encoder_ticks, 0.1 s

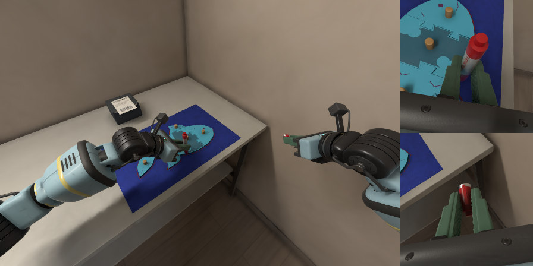R joints 47 48 -16 129 -141 75 26, 539 -280 137, 74 20 -64, 26 -96 0, 14. L joints 73 34 -57 105 -130 49 7, 579 53 61, 50 -61 -61, -77 -64 0, 14. Torso joints 388. Base. Head 0 46. Camera 201 0 512, 70 0 -72, 0 -100 0
2588,2593,1869,3512,442,2897,2340,14,2882,2438,1397,3237,568,2607,2129,14,388,0,0,2048,2048,2569

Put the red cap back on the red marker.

2588,2593,1869,3511,442,2897,2340,0,2887,2415,1393,3221,555,2611,2134,0,388,0,0,2048,2048,2569
